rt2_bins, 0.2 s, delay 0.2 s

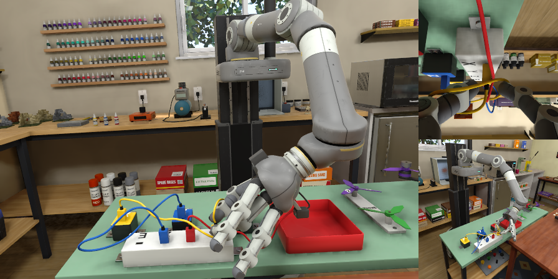R 729 -212 82, -4 -82 -57, 100 -8 4, 26, tips 0 -25 175, 30 119 162, 0 24 178, -30 124 157. Base. Camera 1178 -262 354, -97 8 -23, 10 99 -6

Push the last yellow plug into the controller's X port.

0 128 128 128 128 128 128 211 128 133 128 128 128 128 128 123 128 128 128 128 128 128 128
